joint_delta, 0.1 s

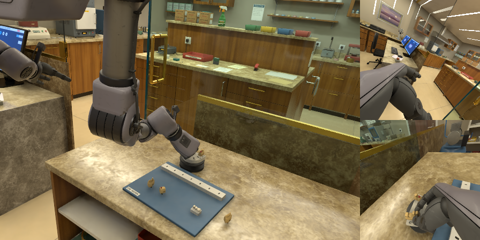R joints -1 -7 67 -52 -46 143, 481 -291 73, 65 12 -75, -11 -96 -25, 2, tips 17 34 124, 21 57 126, 5 45 63, -12 43 56, -28 40 51. L joints -28 10 132 156 41 -75, 423 216 310, 80 -37 -47, -43 -90 -3, 96, tips 15 12 123, 26 -105 124, 5 -106 125, -16 -106 122, -40 -102 103. Torso joints 727. Base. Camera -429 -424 580, 90 18 -39, 23 -97 9

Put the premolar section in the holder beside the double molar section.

R501500496500500501498t502515495i499485494m500499501r500499501l500500500 L500501501500501500500 B500500500
